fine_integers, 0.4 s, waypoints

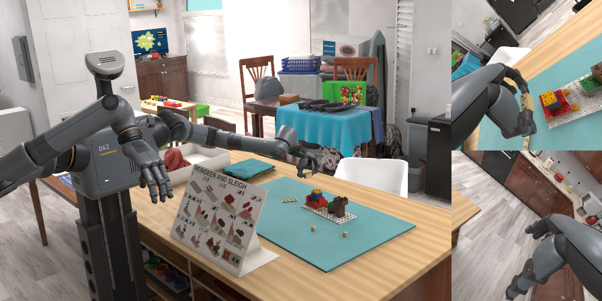R 495 -102 408, 0 0 -100, 100 0 0, 96, tips 17 -13 122, 29 106 123, 6 107 125, -18 107 121. L 295 719 153, -1 0 -100, 2 -100 0, 14, tips 16 -25 108, 26 -66 109, 6 -45 64, -14 -43 56. Base. Camera 1529 -654 862, -75 58 -30, 63 77 -8
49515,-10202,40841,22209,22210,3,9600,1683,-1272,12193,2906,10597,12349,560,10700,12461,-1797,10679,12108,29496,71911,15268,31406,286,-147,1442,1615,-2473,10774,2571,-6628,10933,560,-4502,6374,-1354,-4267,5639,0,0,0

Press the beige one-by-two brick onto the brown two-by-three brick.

49518,-10234,40845,22213,22215,-2,9600,1682,-1266,12195,2905,10594,12350,560,10697,12462,-1797,10676,12109,39344,72920,13268,31394,-33,-154,0,2018,-4070,10174,2473,-5016,10126,560,-4507,6371,-1344,-4271,5631,-69,4,11
